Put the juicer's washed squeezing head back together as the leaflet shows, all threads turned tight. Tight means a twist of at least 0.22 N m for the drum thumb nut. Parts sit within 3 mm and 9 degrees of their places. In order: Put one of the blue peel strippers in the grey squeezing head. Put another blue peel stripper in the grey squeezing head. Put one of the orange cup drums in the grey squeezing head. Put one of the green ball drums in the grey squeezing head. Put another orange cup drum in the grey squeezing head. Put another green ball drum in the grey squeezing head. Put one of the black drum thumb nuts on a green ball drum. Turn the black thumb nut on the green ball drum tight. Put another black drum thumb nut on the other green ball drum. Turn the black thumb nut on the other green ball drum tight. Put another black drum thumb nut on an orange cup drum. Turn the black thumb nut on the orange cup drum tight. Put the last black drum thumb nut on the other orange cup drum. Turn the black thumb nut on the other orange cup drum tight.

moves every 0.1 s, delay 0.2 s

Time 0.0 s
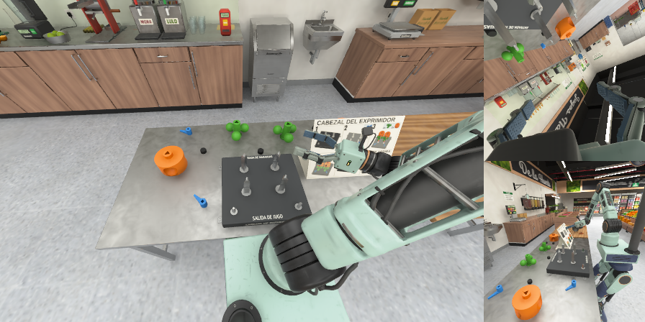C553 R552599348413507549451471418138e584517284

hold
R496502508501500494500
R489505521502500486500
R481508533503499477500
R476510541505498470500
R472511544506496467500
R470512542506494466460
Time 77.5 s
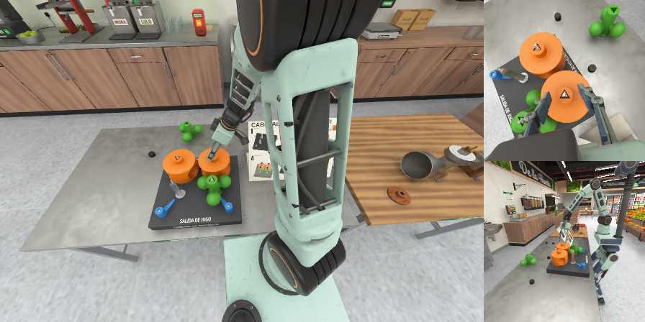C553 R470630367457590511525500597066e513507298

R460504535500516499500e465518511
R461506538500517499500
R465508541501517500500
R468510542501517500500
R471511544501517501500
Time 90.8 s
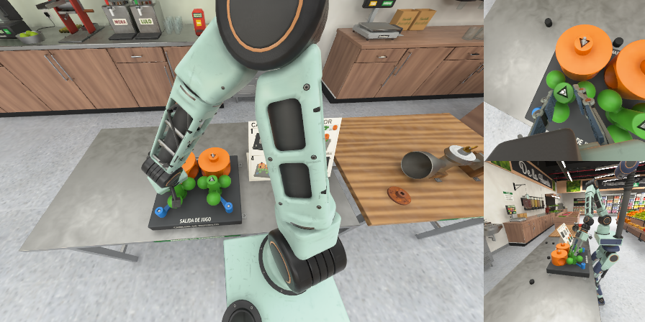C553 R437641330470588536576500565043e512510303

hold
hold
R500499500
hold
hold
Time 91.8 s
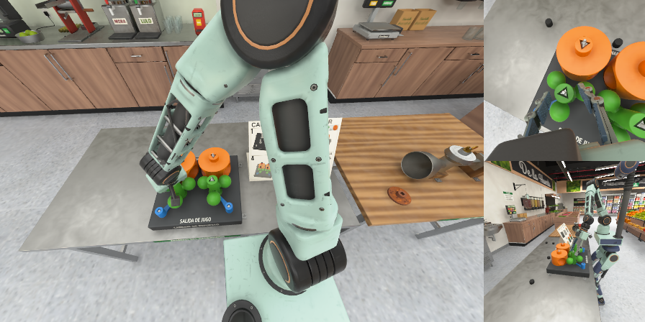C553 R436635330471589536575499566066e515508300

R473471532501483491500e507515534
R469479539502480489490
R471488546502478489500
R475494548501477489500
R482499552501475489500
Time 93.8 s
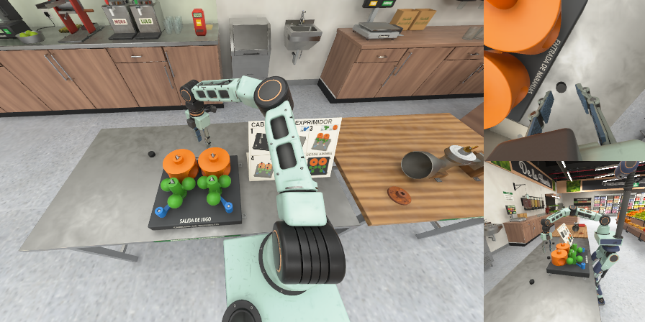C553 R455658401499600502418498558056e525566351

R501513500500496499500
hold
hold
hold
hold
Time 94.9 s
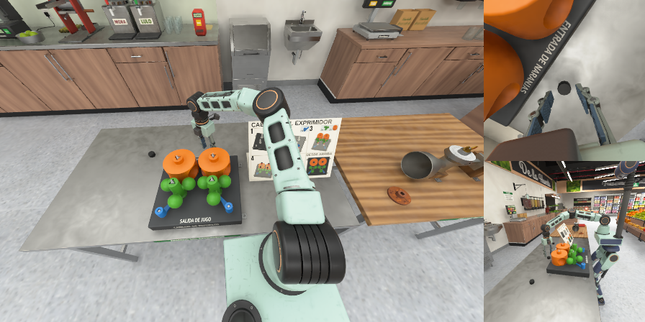C553 R457669402501600500418500557056e525573353

R500509501
hold
hold
R500500500500500500460
R500500500500500500460
R500500500500500500460
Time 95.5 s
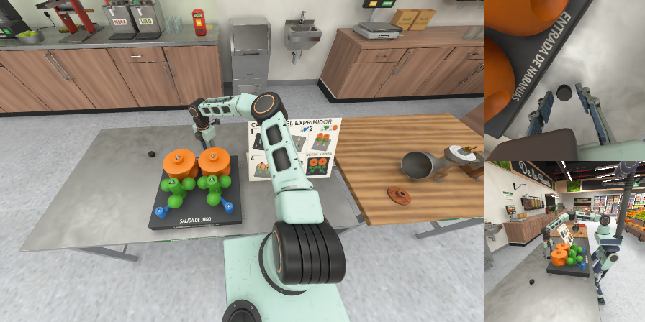C553 R457674402501600500418500557056e524575353

R500500500500500500460
R500500500500500500463
hold
hold
hold
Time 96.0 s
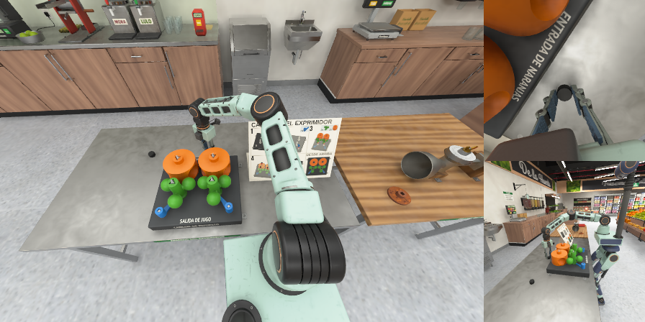C553 R457674402501600500418500557034e524575353

hold
hold
R500484500
R501468499500498500500
R501454497500495500500e508477496
R501449494499492500500
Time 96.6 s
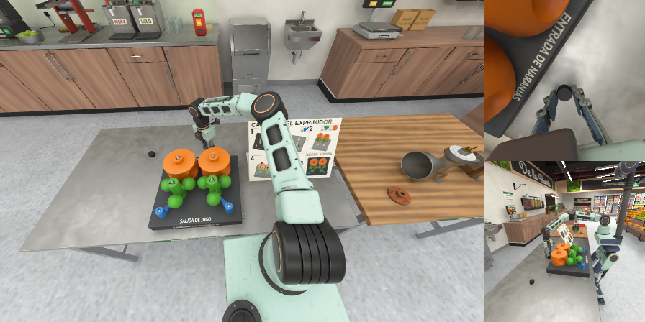C553 R458670401501600501418500557034e525571352

R502446491499490500500
R503447486499489500500
R503449479500488500500e515470489
R503453473500487500500e516471488
R502457466499486500500e516472487
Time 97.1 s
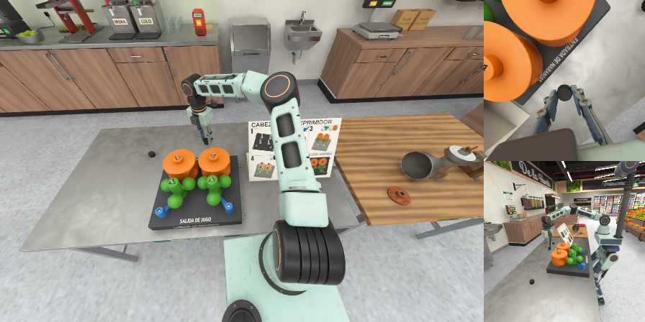C553 R459642396500600501409500542034e532555348

R500463460499486500500e514474486
R497470455499486499500e511476486
R493475451499486499500e507479487
R489482450499486500500e503483489
R485488448499486500500e499487491
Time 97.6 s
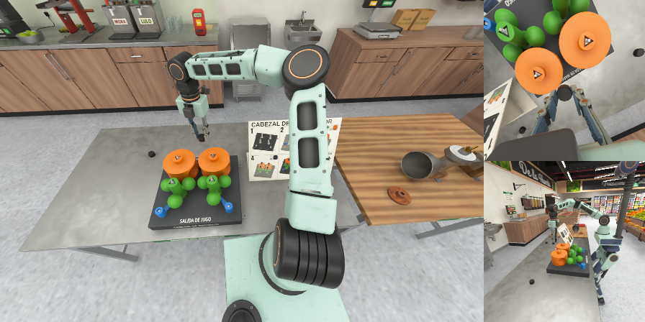C553 R459622375500600501401500517034e539540340

R480494448499486500500e492491494
R476498450499487500500e485494496
R472503451499488500500e478497499
R470507454499489500500e473500501
R469514460499490500500e469505502
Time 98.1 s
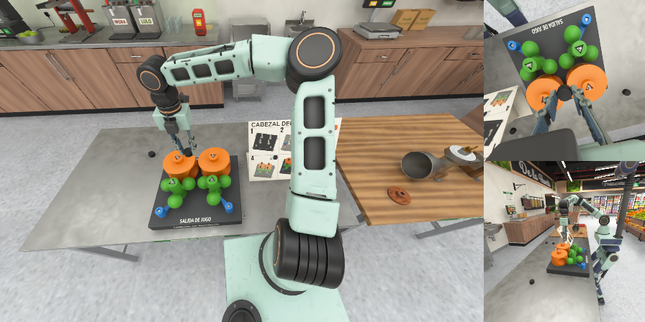C553 R449617348500600501400501492034e533535337

R470519468499492500500e470509503
R480522481500495501500e479510504
R492521493500498501500e491509505
R499513499
hold
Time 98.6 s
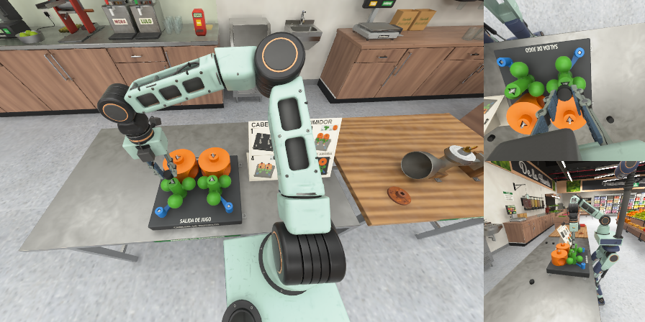C553 R435626331501600501403501477034e520539338

hold
hold
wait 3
R500503500500499500500
R500507500
R500508500
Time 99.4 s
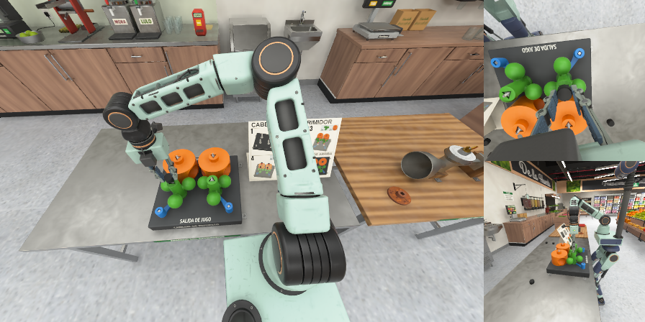C553 R435629331500600500403500477034e520539339

R500507500
hold
hold
hold
R500503500
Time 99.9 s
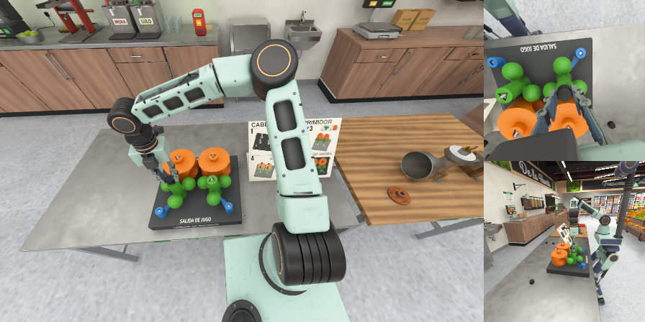C553 R435632331500600500403500476034e520540339

R500506500500503500500
R500504500500519500500
R500501500500538500500e496489492
R500501500500550499500
R500501500500556499500
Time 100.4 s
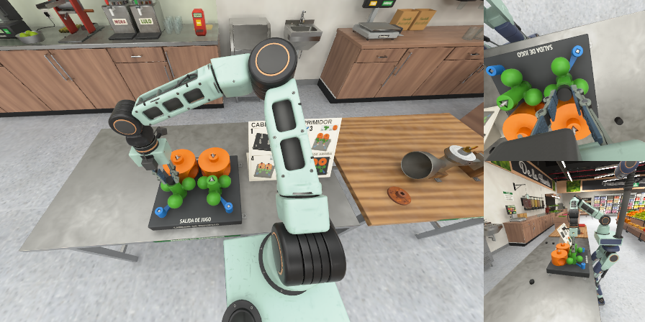C553 R435633331500600500400500504034e519538338

R500501500500559499500e494483485
R500501500499559499500
R500501500499559499500
R500501500499558499500
R500501500499559499500e492486484
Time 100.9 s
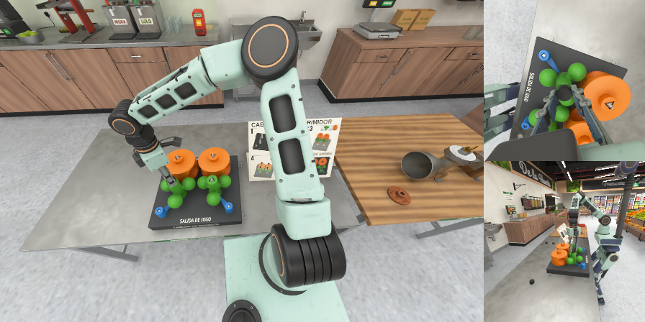C553 R435633331500600500456500590034e515528329

R500501500499559499500
R500501500498559499500
R500501500498558500500
R500501500498558500500e493491485
R500501499498558500500
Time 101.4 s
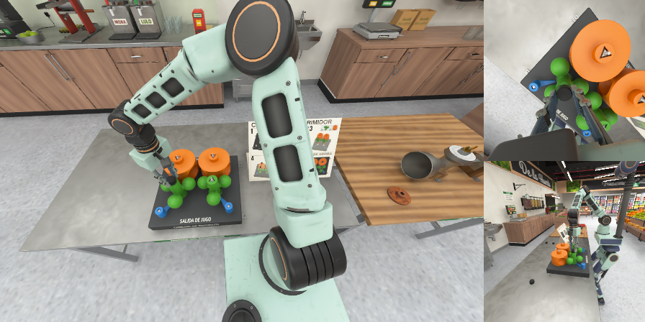C553 R435633332500600500561500580034e511520319

R500501499499558500500
R500501499499558500500e493492486
R500501499499559500500
R500501499499558500500
R500501499499559500500
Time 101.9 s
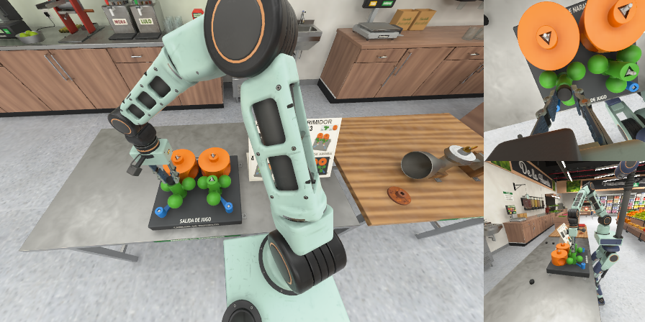C553 R435633331499600500599501483034e506516310

R500501499499559500500
R499501499500558500500e493496488
R499501499500557500500
R499501499499548500500
R499501499500538500500
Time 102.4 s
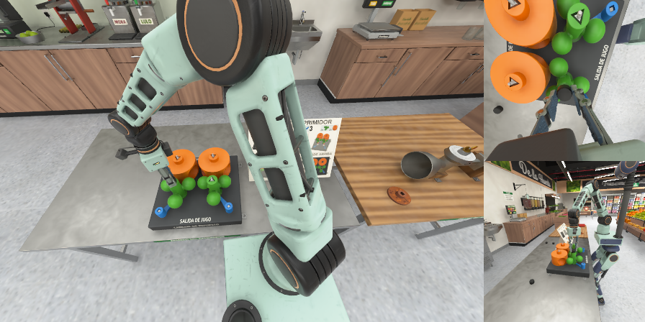C553 R435633331499600501530501405034e502513302

R499500500500521500500
hold
hold
R499501500499499500514
hold
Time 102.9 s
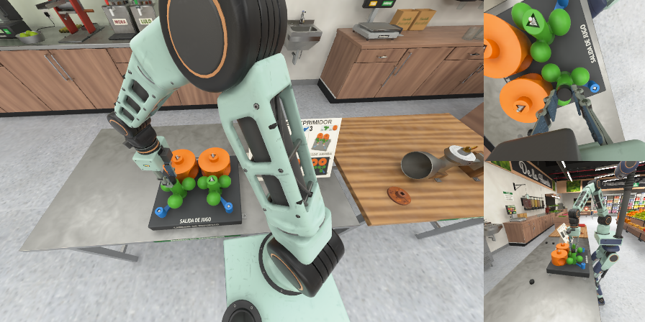C553 R436633331499600501494501400034e500513299

hold
R500499500500500500500
R501499500500497500500
R500499500500481500500
R500499500501464500500
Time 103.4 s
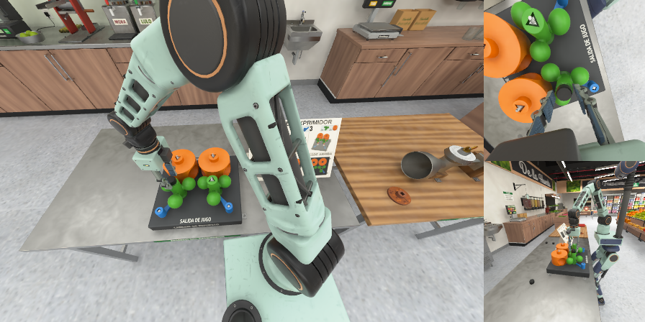C553 R435633331499600500496500400048e500513300

R500500501501452501500
R500500500500446500500e510504515
R500500500500445500500
R500500501500443500500
R500500500500443500500
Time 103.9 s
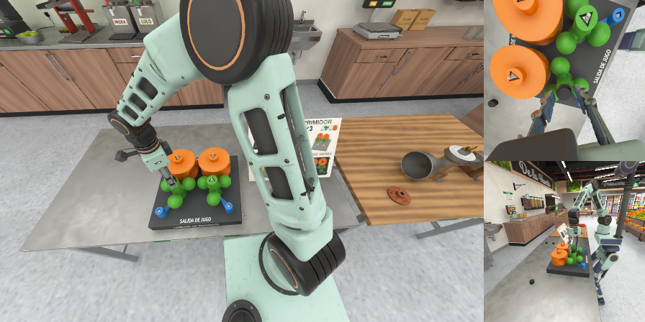C553 R435633331499600500574501433048e504514305

R500500500500444500500e509507517
R500500500500444501500
R500501500500445501500
R500501500500444500500
R500500500501444500500e508511518
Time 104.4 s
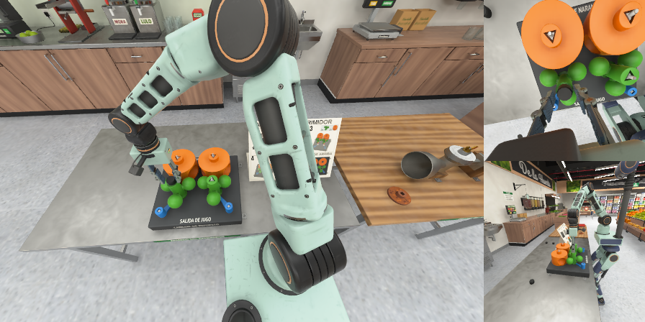C553 R435633331499600499595501532048e509518314

R500500500501444500500
R500500500500445500500
R500500500500444500500
R500500500500443500500e509515520
R500500500500444500500
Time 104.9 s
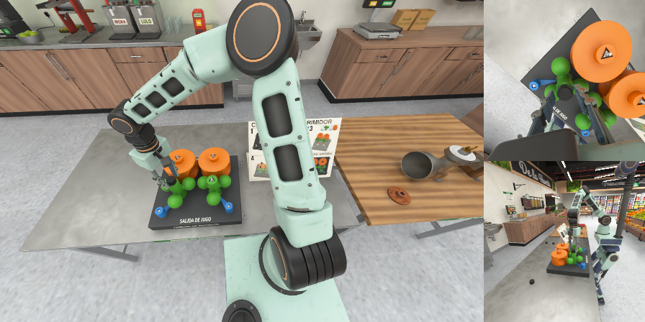C553 R435633331500600499519501598048e513523323

R500501501500445500500
R500501500500444501500
R500500499500443501500e508518517
R500500500501445500500
R500500500501444500500
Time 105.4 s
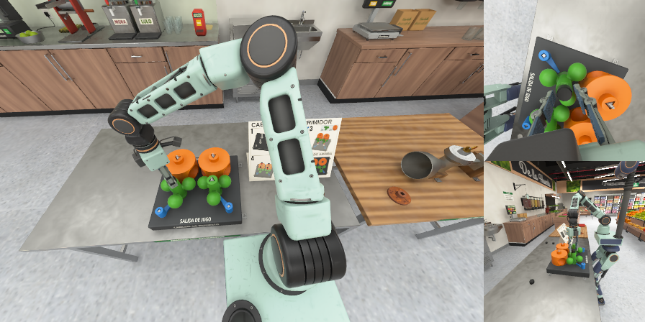C553 R435633331501600500424501565048e517532333

R500500500500444500500e506519515
R500501500500445500500
R500501500500453500500
R500500500500464500460
R500500500500480501460e503508506
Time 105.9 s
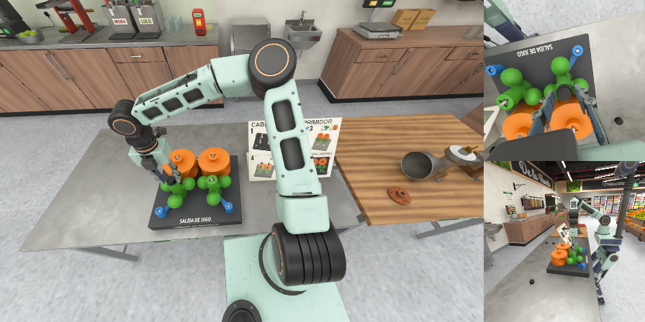C553 R435633331501600501404501471048e519541340

R500500500500493500460
R500500499500499500465
hold
hold
R500500499500504500500
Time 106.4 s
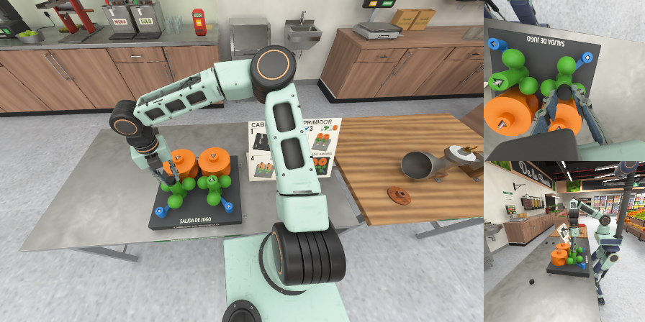C553 R435633331500600501411501454034e520543341

R500500499500519500500
R500500499500536500500
R500500499500549500500e496486490
R500500499499554499500
R500500499499557500500
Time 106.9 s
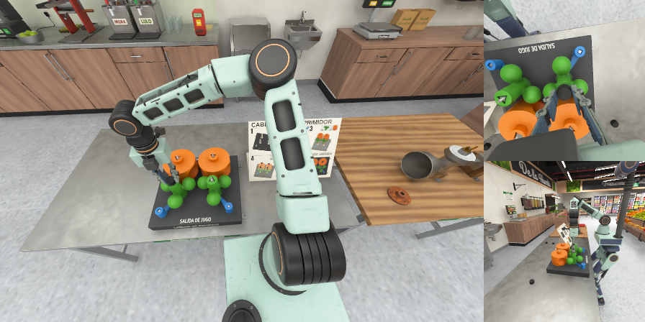C553 R435633331500600501400501499034e519539338

R500500499500556499500
R499500499499556499500e493485486
R499500499499557500500
R499500499499556499500
R499500499499556499500e492487485
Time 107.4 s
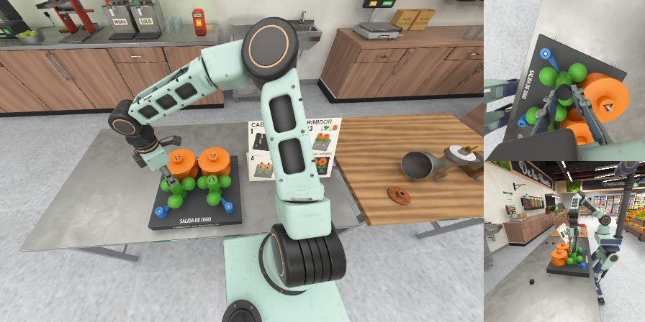C553 R435633331501600500451500587034e515529330

R499500499499557500500
R499500500499556500500
R499500500498556500500
R499500500499556501500e494490486
R499500500499556501500
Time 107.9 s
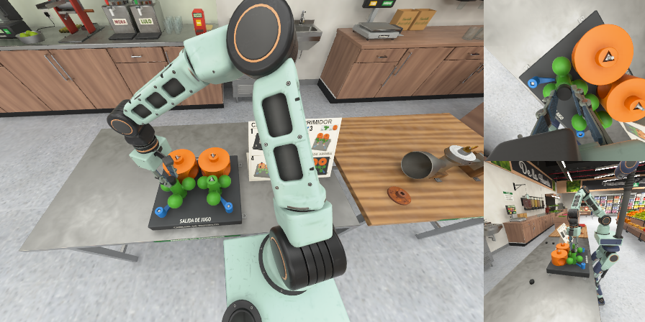C553 R436633331501600499551500586034e511521320

R499500500499557501500
R499500500499556501500
R499500500500555501500
R499500500500556501500e494493486
R499501500500556500500
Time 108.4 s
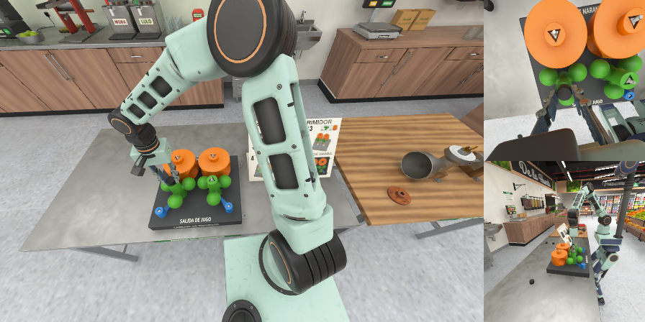C553 R435633331500600499600500498034e506516311

R499501500500556500500
R499501500500555500500
R500501500500556500500
R500501500500555500500
R500501500500547500500e495499492
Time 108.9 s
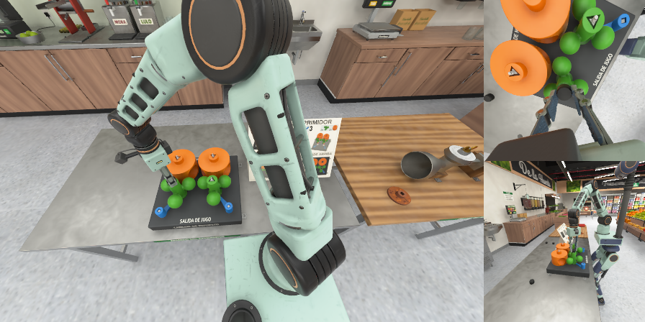C553 R435633331499600500548501412034e502513303

R500500500499536500500
R500500500499520500500
hold
R500500500499501500500
hold
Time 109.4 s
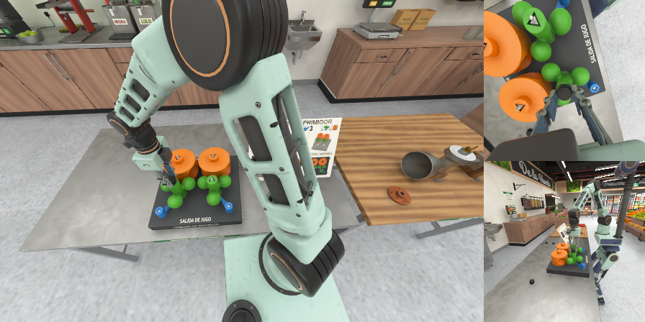C553 R435633331499600501495501400034e500513300

R500500500499500500514
hold
hold
hold
R500501500500497500500
R500501500500481500500
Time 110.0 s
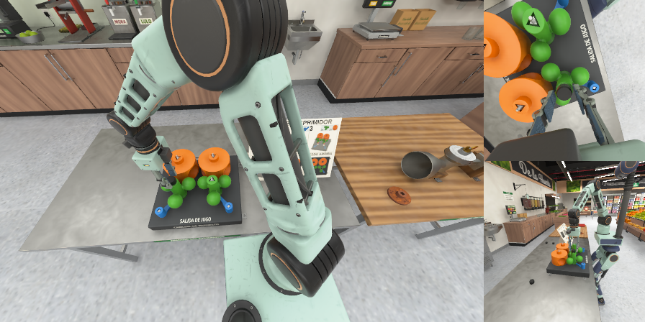C553 R435633331499600501495500400048e500513300

R500500500500464500500
R500500501500452500500
R500500500501446500500
R500500500501444501500
R500500500500444501500e510505516
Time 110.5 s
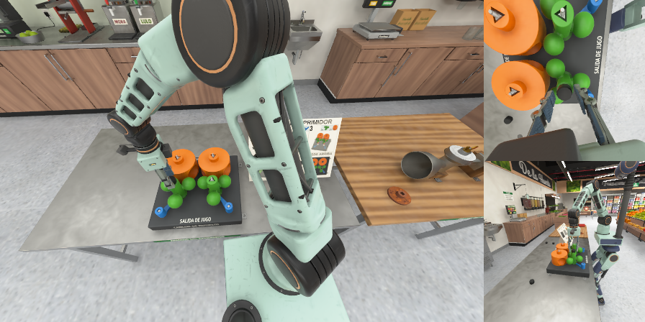C553 R435633332499600500550501413048e503514304

R500500500500443500500
R500500500500444500500
R500500499500444500500e509508517
R501500500500444500500
R500500501500444500500
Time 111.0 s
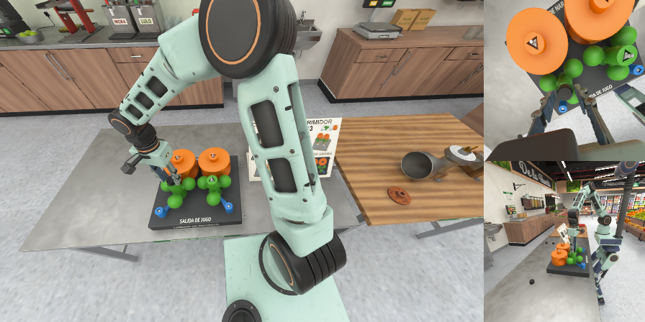C553 R435633331499600499600501501048e508517312

R500500500500444500500e509510519
R500501500500443501500
R500501500500444501500
R500500500501444500500
R500500500501443500500e508515518
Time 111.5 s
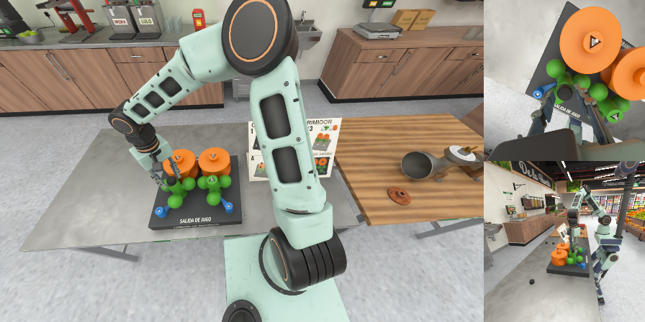C553 R435634331500600499549501587048e512523322

R500500500500443500500
R500500501500445500500
R500500500500444500500e507516517
R500501500500443501500
R500501500500444501500e507518517
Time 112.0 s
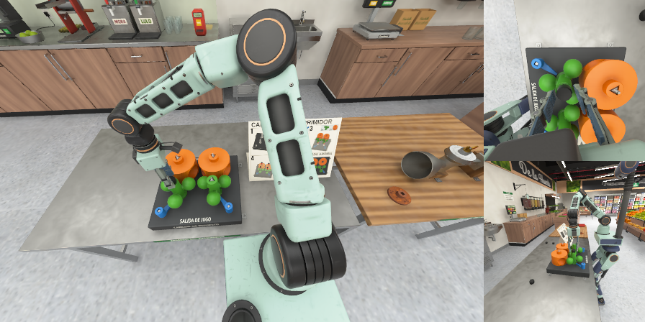C553 R435633331501600500448501586048e516531331

R500500499501444500500
R500500500501444500500
R500500500500445500500e505519514
R500500500500453500500
R500501500500464500460
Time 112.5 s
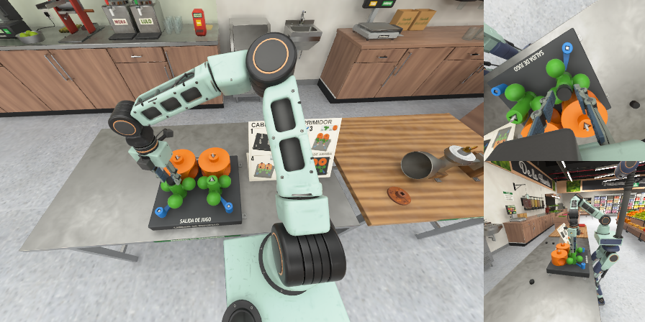C553 R435634331501600501400501497048e519540339

R500501500500480500460
R500500500500493500460
R500500500500499500460
R500500499500500500490
R500500499500500500490
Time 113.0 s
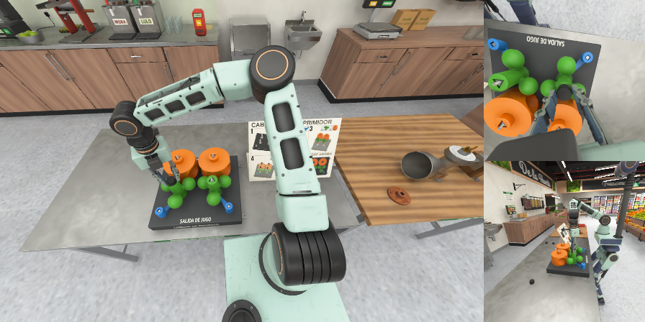C553 R435634331501600501411501454035e519544341

R500500499500503500490
R500500499500519500500e500496497
R500500499500537500500
R500500499500549500500
R500500499500555500500e496483488
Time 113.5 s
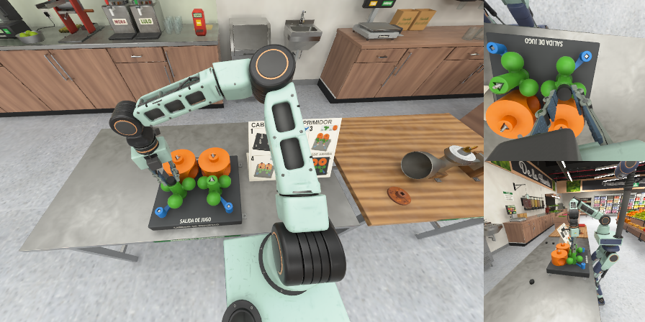C553 R435634331501600501404501472035e519541339

R500500499500555500500
R499500499499556500500
R499500499499556500500
R499500499499556499500e493485485
R499500499499556499500
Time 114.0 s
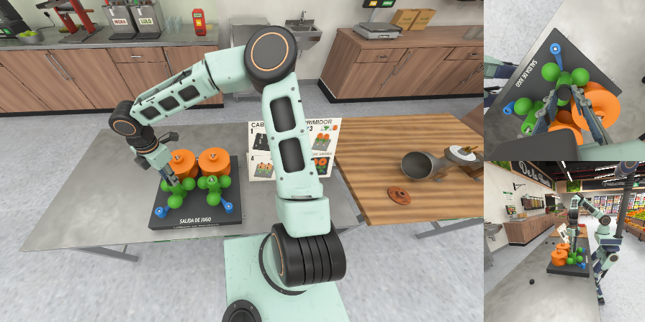C553 R435634331501600500426500567035e516531332

R499500499499556499500
R499500499499556500500e492487485
R499500500499557500500
R499500500498557500500
R499500500498556500500
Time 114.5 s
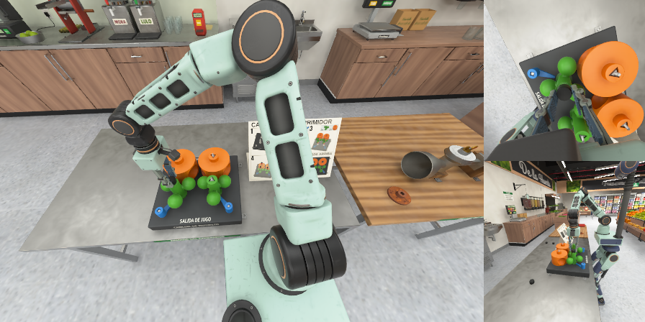C553 R435634331500600500521500598035e512523322

R499500500499555500500e493491486
R499500500499557501500
R499500500499556501500
R499500500499556501500
R499500500500556501500e494494485
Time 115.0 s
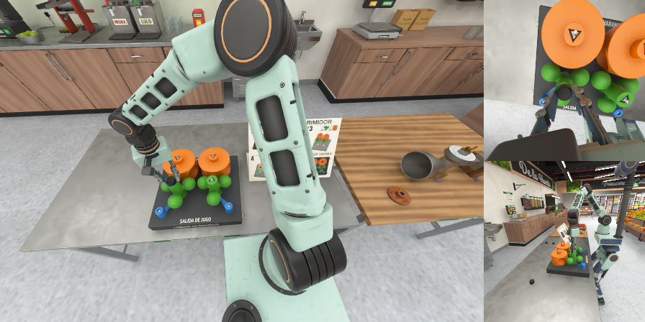C553 R435634331500600499596500529035e507518313

R499500500500556500500
R499500500500556500500
R499500500500556500500
R499500500500556500500
R499500500500555500500
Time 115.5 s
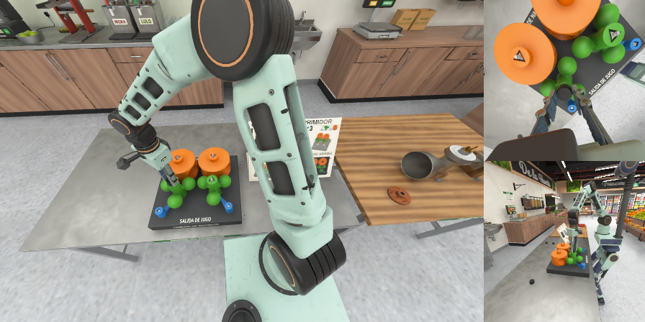C553 R435634331499600500573501431035e503514305

R500500500500547500500e495498492
R500500500500537500500
R500500500500520500500
hold
hold
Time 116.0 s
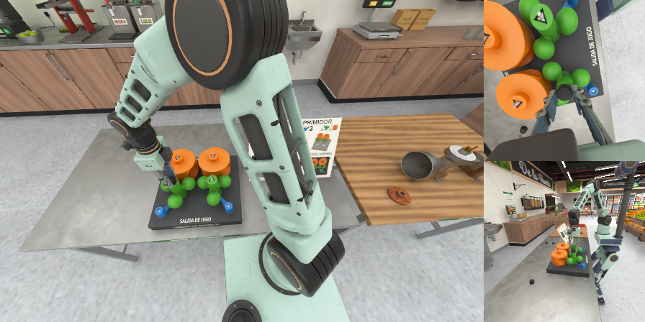C553 R435634331499600501497501400035e500513300

R500500500499500500513
hold
hold
R500500500
R500500500500497500500
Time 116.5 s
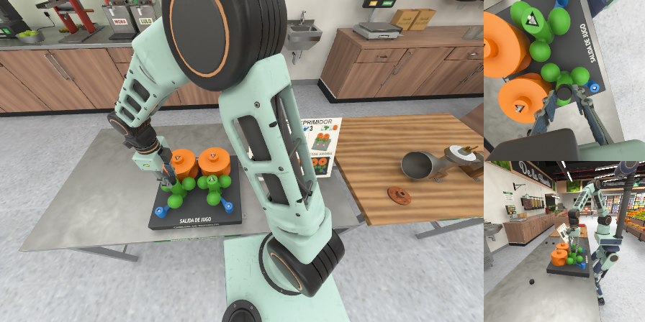C553 R435634331499600500494500400048e500513300

R500500500501482500500
R500500500501465500500
R500500500500454500500
R500500501500449500500
R500500501500446500500
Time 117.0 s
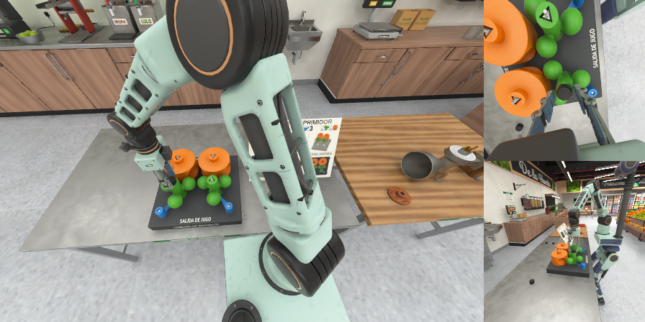C553 R435633331499600501529501404048e502513303

R500500500500446500500e509505516
R500501499500446501500
R500501500500446501500
R500500500500447500500
R500500500500447500500e508508517
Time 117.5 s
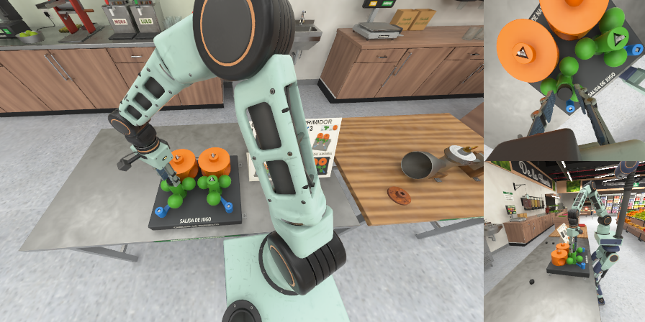C553 R435634331499600499596501474048e506516310

R500500500500447500500
R500500500501447500500
R500500500501446500500e509511517
R500500500500446501500
R501500500500447500500
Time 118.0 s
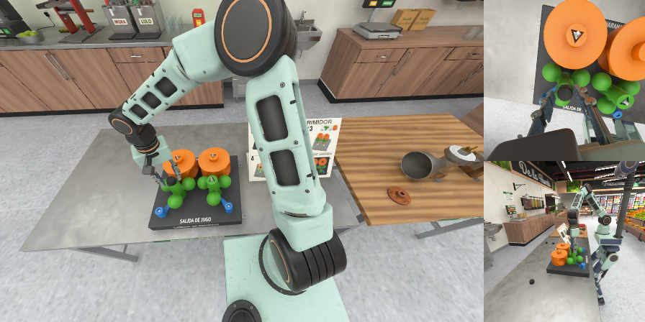C553 R435634331500600499574500567048e510521319

R500500500500447500500
R500501500500447500500e507515519
R501501500500446500500
R500500500500447500500
R499500500500448500500e506515515
